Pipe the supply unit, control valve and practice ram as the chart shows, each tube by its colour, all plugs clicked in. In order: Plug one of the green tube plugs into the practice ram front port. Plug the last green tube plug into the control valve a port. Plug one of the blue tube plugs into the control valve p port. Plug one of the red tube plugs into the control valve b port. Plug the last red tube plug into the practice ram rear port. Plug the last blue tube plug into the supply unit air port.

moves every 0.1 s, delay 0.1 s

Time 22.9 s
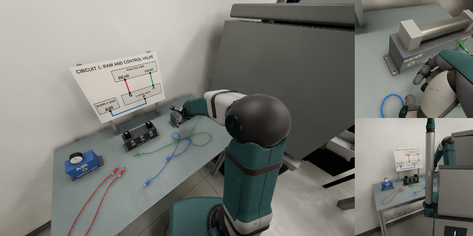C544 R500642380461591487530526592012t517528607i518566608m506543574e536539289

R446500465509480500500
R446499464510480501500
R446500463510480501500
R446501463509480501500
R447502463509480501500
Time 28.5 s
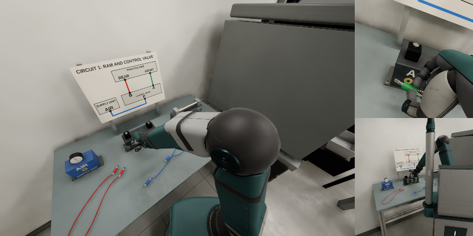C544 R442643341462592487466499594001t518535607i518558608m506545563e524538277

R504499496480521503500
R504501496481522503500
R504501496482522502500
R504501496482523501500
R504500496483523500500
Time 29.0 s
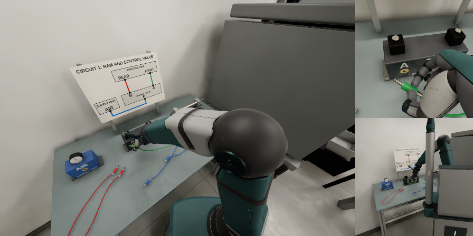C544 R444641338449582473503533594001t518536607i519558608m506545563e525538277

R504501495483524499500
R504501495484524499500
R503504496485524498500
R501509497486524497500
R497518502488522497500
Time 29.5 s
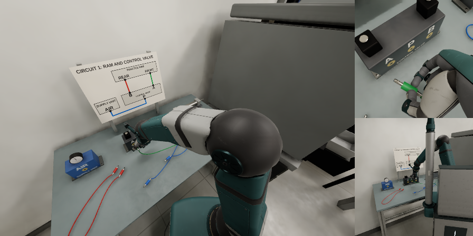C544 R445642336438574475541558570001t518536607i519558608m506545563e523538278

R495525506491518497500
R495526507494513498500
R496521506496508499500
R497513504498505499500
R498508503499503500500
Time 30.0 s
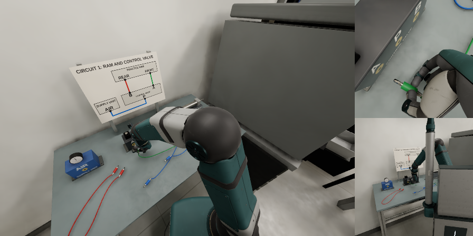C544 R443653338435574483561565545001t518536607i519558608m506545563e515543285

hold
hold
R501500500500500500500
hold
hold
R499500502
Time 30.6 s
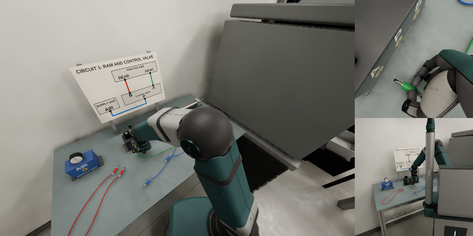C544 R442655339434574484563565543001t518536607i519558608m506545563e513544286

R497499504
R495499506500501500500
R495500507
R495500508
R495500508
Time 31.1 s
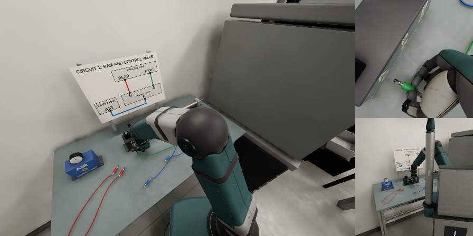C544 R440655342434574485563565542001t518536607i519558608m506545563e512545287

R496500506499501499500
R497500505
R497499504500500500500
R497500504
R497500504
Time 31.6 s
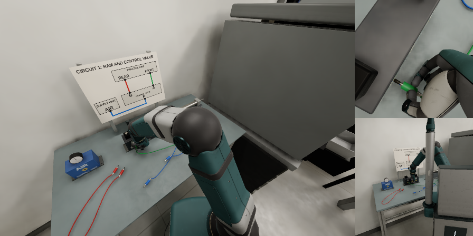C544 R438655345435574484564565541001t518536607i519558608m506545563e510547290

R498500504
hold
hold
R499500501
hold
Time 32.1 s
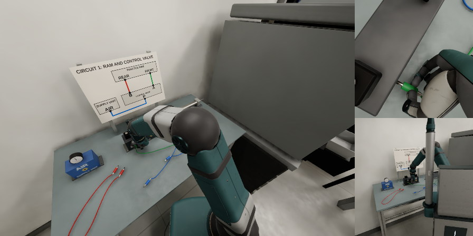C544 R438655346435574484564565541001t517536607i519558608m506545563e509547290

hold
R498499502500501500500
R497499503499502500500
R496499504499504500500
R495499504498505500500
R496499504498506499500
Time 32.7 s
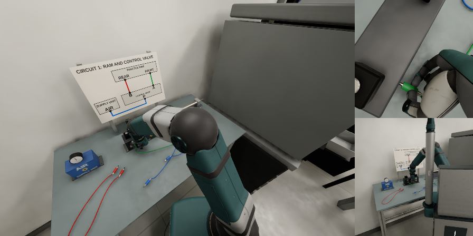C544 R437655347434574486565565539001t517536606i519558608m506545563e508548291

R496500505498505499500
R495500506499503500500
R495500507t506516490i503484489m500500499
R494499507
R494500508
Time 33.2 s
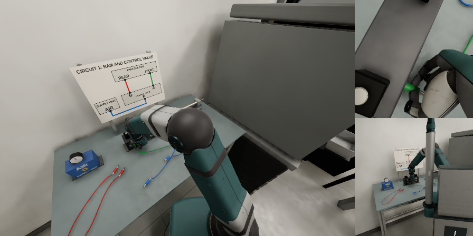C544 R435655348434574488568565533000t515537605i519559609m506545563e507549293

R494500508
R495499508
R495499507t504515491
hold
hold
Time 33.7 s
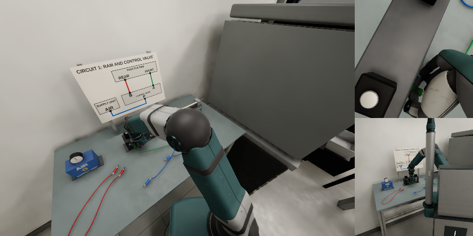C544 R434655350434574488568565533000t515537605i518559609m506545562e506550293

hold
R499500502t504512494i503487493
R501500500t501504498i501495498
R501500499t500499500i500501500
R501499499t499497500i497503500
R505495498t499495500i498506500
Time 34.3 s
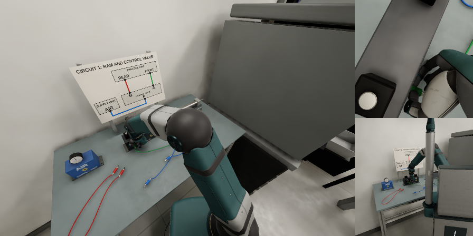C544 R435655349434574489568566533001t515536606i519559609m506545562e506550292

R510490497t500489501i498511499m500499505
R516482491501496500500t502491501i499509499m500498507
R520477485502490500500t502493501i499505499m500499508
R524474481505481500500t502498500m500500507
R526476481507474499500t501499500i500499500m500500505
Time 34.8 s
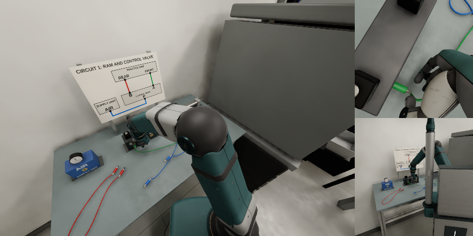C544 R441648345435574485566565538016t516526607i517570608m506543569e513544287

R527486488508472499500
R527495496509472498500
R527500500509471497500m500500501
R527500500510471496500
R526499499510472496500
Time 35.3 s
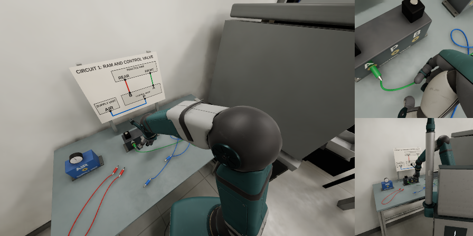C544 R456642339449580467538555575016t517525607i517569608m506543574e526538278

R526499499511473496500
R526500499511472495500
R526499499511472494500
R526499499511473494500
R526500498512473493500
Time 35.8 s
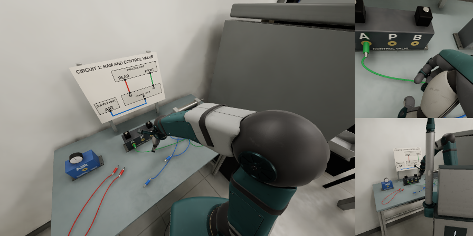C544 R470642339475590464497536593016t517525607i517569608m506543574e533535273

R526503498512473492500
R525507498512474492500
R523516498510478492500
R521523498508482493500
R517524498506488495500
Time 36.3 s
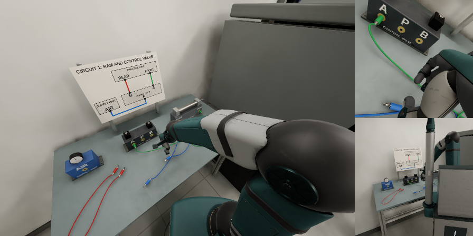C544 R484645338501598479457519588016t517525607i517569608m506543574e538534268

R512520499505492497500
R508514499503495498500
R505508500501497498500
R503504500
hold
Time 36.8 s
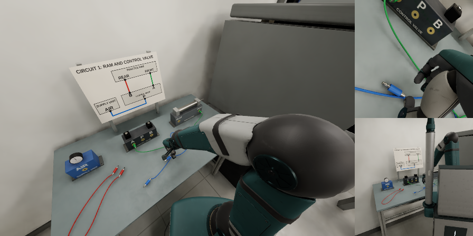C544 R490655337510599487445516582016t517525607i517569608m506543574e537535271

R500500500501500500500
hold
R500500500500500500500
hold
R496501498500499500500
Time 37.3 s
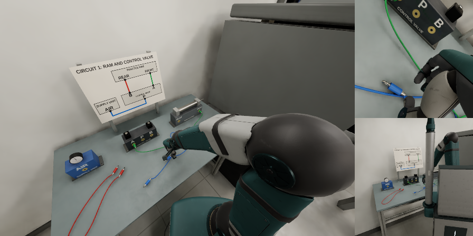C544 R490655337510599488445516582016t517525607i517569608m506543574e537535271

R491501496500497500500
R488502494500496500500
R488503493500496500500
R488503493500496500500
R488503494500497500500
